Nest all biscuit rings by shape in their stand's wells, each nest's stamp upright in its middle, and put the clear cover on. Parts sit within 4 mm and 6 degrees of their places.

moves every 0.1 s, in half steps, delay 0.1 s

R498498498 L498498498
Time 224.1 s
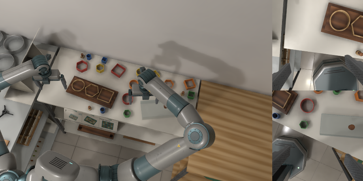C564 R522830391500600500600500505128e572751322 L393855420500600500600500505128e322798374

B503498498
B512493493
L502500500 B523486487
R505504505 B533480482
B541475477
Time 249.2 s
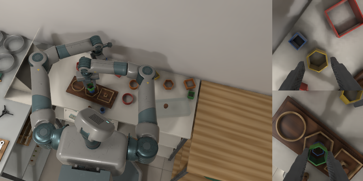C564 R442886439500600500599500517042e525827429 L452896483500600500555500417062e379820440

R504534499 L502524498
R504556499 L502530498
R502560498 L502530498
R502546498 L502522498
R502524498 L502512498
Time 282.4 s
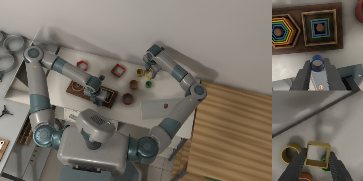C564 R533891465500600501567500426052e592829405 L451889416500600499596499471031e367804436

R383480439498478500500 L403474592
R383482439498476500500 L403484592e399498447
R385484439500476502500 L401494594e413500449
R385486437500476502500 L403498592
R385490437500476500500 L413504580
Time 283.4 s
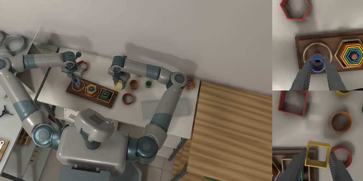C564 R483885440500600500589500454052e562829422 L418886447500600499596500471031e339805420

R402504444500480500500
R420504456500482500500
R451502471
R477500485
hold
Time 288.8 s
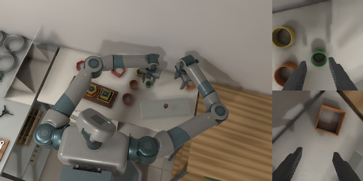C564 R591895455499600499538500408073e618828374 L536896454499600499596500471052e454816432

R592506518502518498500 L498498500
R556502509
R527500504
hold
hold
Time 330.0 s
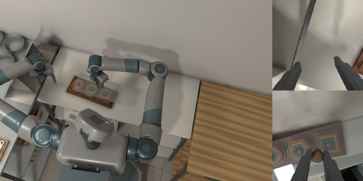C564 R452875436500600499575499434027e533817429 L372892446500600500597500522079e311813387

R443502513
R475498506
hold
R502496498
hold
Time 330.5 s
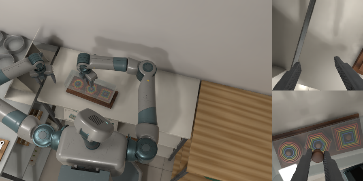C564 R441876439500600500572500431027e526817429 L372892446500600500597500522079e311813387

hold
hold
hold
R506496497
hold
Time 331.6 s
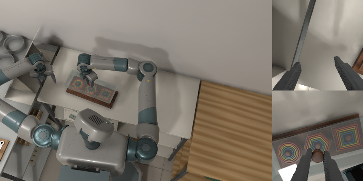C564 R442880439500600500572500431027e526820429 L372892446500600500597500522079e311813387

R504550499
R502536498
R501522496
R502514498
R502510498
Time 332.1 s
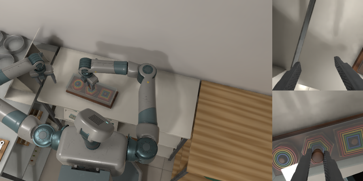C564 R442888439500600500573500431027e527825429 L372892446500600500597500522079e311813387

R502506498
R502502498500502500515
hold
hold
hold
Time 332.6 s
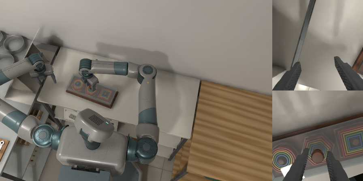C564 R442889439500600500572500431042e527825429 L372892446500600500597500522079e311813387

R502494498500500500540 L504494497
R502468498500500500540 L504478497
R505440495500500500540 L502460498
R515416481500500500540 L502442498
R529408467500500500540 L501432496500500500540
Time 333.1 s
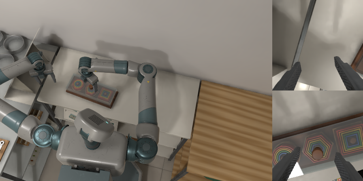C564 R443882438500600500572500431082e527821429 L372887446500600500597500523079e311812387

R545408449500500500540 L502428498500500500540
R555416437500500500540 L502432498500500500538
R555432437500500498516 L502446498
R546448446 L502464498
R531468465 L502480498e503490504
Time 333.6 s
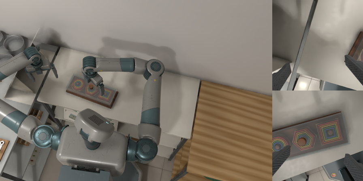C564 R453865427500600501572501431128e536811429 L372874446500600500597500522128e311809386

Le503490504
hold
hold
hold
L502496498
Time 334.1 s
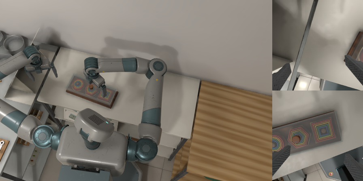C564 R454863425500600500572500430128e538809428 L372873446500600500597500522128e311807386

hold
hold
hold
L502496498
hold
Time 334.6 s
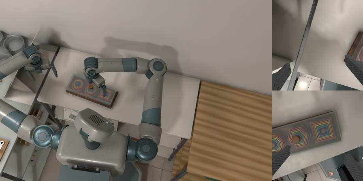C564 R454863425500600500572500430128e538809428 L372873446500600500597500522128e311807386

hold
hold
hold
hold
hold
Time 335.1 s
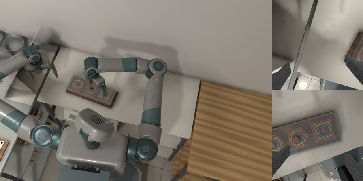C564 R454863425500600500572500430128e538809428 L372873446500600500597500522128e311807386

done
